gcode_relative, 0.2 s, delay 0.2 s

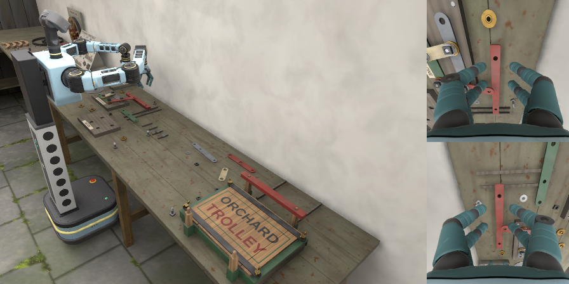R 532 -80 994, 0 -4 -100, -100 2 0, 36, tips 18 -26 131, 19 26 131, -19 27 131, -19 -27 131. L 538 170 946, 0 -3 -100, 100 -2 0, 37, tips 19 27 131, 19 -26 131, -19 -26 132, -19 27 132. Base. Camera -393 -1876 1797, 55 64 -53, 77 -63 3

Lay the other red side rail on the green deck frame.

T1 G91 G1 X-0.7 Y-6.5 Z-21.2 A0.0 B0.0 C0.0 S36.2
T2 G91 G1 X0.1 Y-8.8 Z-10.5 A0.0 B0.0 C-0.2 S37.4
